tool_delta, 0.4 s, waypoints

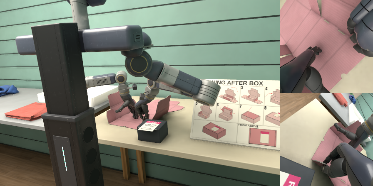R -16 472 1250, 13 99 8, -82 7 57, 0, tips 15 37 125, 16 54 126, 6 43 75, -10 40 66, -22 39 60. L -121 489 1347, -36 87 -34, -62 -50 -61, 96, tips 15 36 106, 21 -130 107, 4 -130 109, -12 -131 104, -31 -125 84. Base. Camera 532, -2 25 97, 100 8 0

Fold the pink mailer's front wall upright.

R485501492506522498500t503526488i504475487m500500497r500500497l501500497 L500500510492500501500t500500500i500500499m502495501r500500500l500500500
